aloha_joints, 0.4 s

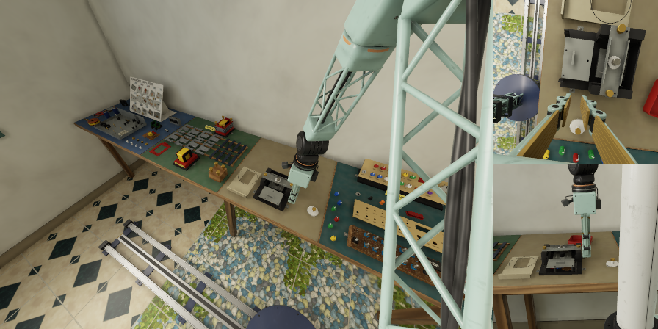R joints -27 38 128 -4 14 -59, 558 260 84, 0 -2 -100, 100 0 0, 27. Torso joints 151. Camera 51 248 782, 61 33 -72, 48 -88 0
[-0.468, 0.656, 2.239, -0.071, 0.252, -1.031, 0.15, 0.151]

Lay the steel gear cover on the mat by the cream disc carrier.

[-0.598, 0.673, 2.180, -0.006, 0.285, -0.964, 0.15, 0.151]
